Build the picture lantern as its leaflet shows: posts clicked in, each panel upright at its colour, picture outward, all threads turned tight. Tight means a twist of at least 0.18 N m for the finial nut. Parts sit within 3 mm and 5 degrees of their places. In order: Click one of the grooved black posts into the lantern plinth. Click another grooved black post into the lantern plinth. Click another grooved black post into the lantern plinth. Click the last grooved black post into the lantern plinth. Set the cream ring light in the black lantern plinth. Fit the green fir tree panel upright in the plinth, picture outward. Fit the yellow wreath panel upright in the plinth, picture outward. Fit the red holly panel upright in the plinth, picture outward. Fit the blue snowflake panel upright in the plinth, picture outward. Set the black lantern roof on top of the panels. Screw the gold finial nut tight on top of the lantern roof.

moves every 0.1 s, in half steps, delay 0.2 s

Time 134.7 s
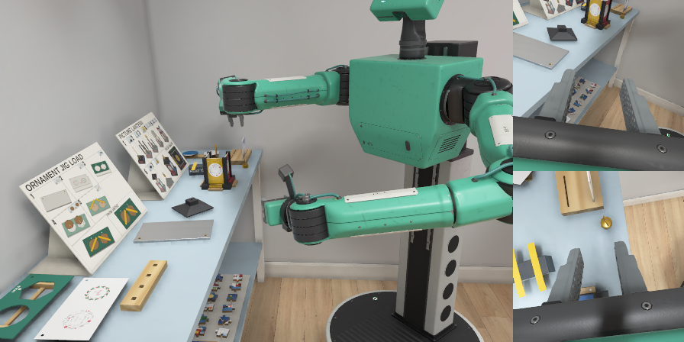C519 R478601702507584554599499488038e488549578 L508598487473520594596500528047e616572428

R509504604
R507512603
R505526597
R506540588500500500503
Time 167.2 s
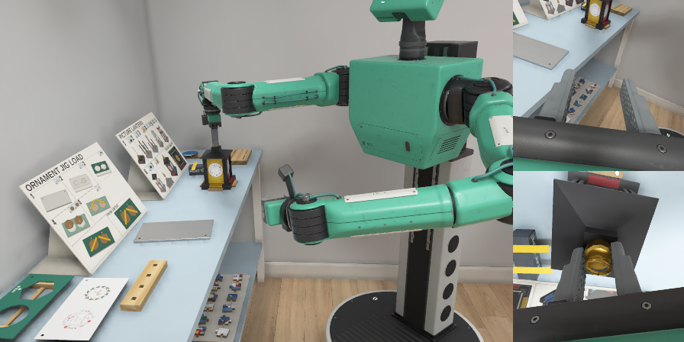C519 R456613668501600500512500401026e486552581 L508598487473520594596500528047e616572428

R502500499500604500500
R502500499501596502500
R502500499500574500500
R502500499500550500500
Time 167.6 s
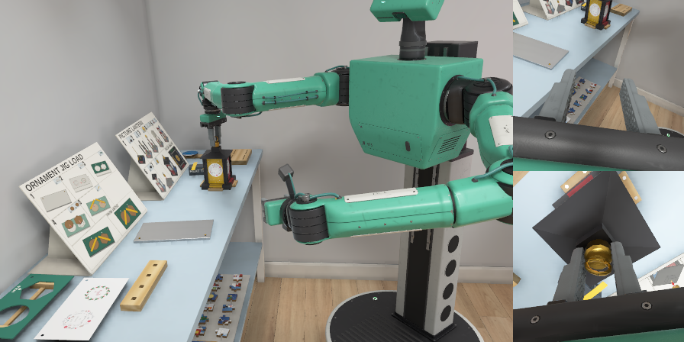C519 R456613668501600500437501422026e486552581 L508598487473520594596500528047e616572428

R502500499500526500500
R502502499500508500513
hold
hold
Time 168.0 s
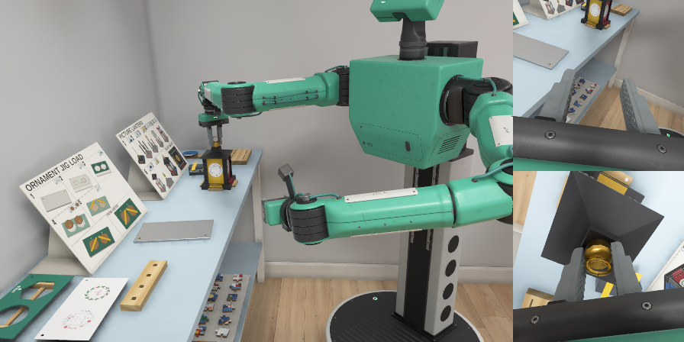C519 R456613668501600500411501454028e486552581 L508598487473520594596500528047e616573428

R501496502
R501496502500492500500
R503498501500456500500
R502498499500418500500
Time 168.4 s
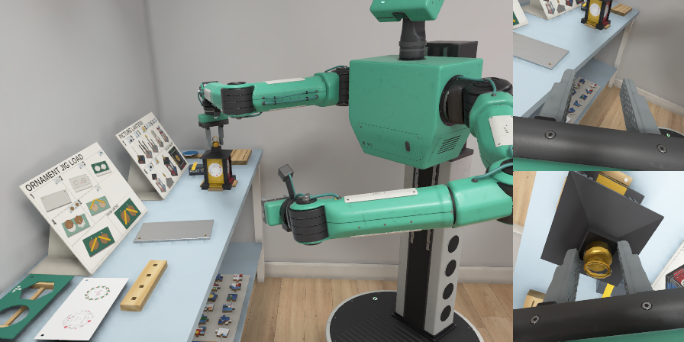C519 R456614668501600500412501453039e486552581 L508598487473520594596500528047e616572428

R502498499500404500500
R503498501500400500500
R503498501500400500500
R503498501500400500500
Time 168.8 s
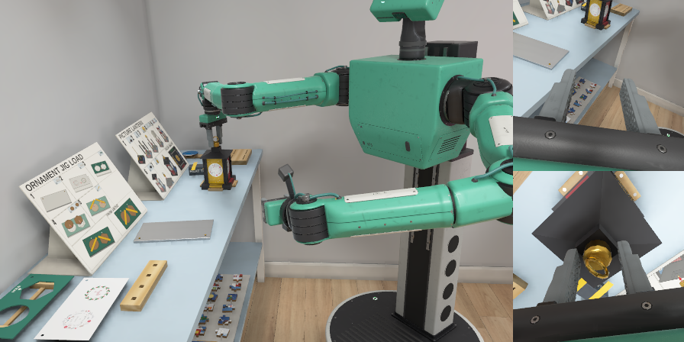C519 R456614668501600500454501411039e486552581 L508598487473520594596500528047e616572428

R502496499500402500500
R502496499500398500500
R503498501500398500500
R503498501500400500500
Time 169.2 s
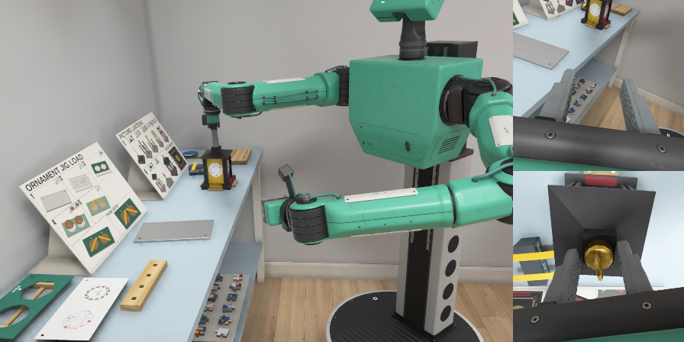C519 R456613668501600500529500404039e487551580 L508598487473520594596500528047e616572428

R503498501500400500500
R502498499500400500500
R502498499500400500500
R503498501500400500500
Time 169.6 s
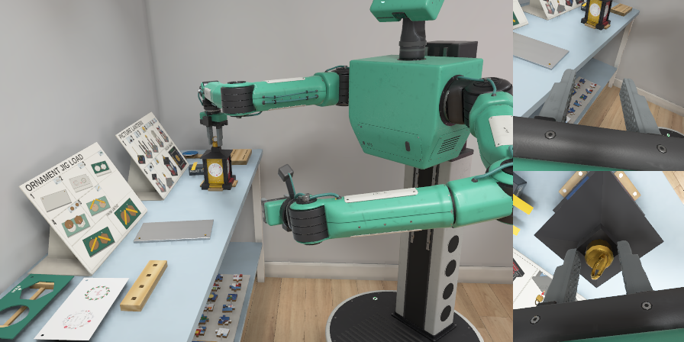C519 R456613668501600500588499452039e487551581 L508598487473520594596500528047e616572428

R503498501502400499500
R503498501502400499500
R502498499500400500500
R502498499500402500500
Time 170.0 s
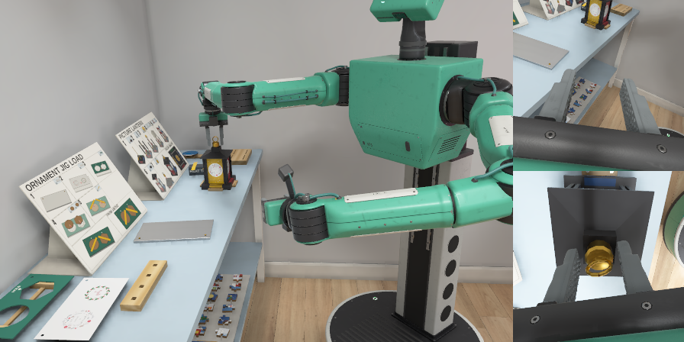C519 R456613668501600501598499517039e487551580 L508598487473520594596500528047e616572428

R503496501500400500500
R503496501499400498500
R503498501499400498500
R503498501500400500500
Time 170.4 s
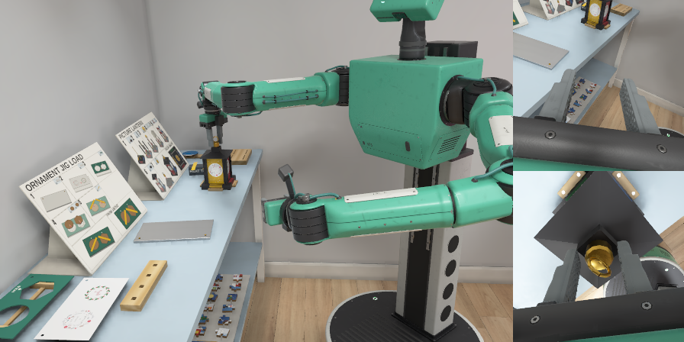C519 R456613668501600501558499581039e487551580 L508598487473520594596500528047e616572428

R503498501500398500500
R502498499500400500500
R502498499500400500500
R503498501500400500500
